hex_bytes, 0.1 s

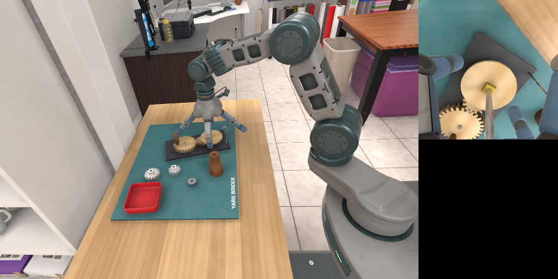R -52 553 723, 0 100 0, -5 0 -100, 98, tips 0 -59 157, 124 0 138, 0 58 158, -124 0 138. Base. Camera 607, -7 62 78, 99 10 0

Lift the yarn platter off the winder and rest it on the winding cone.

8077F280D800800800635800800800800800800800800800800800800800800800
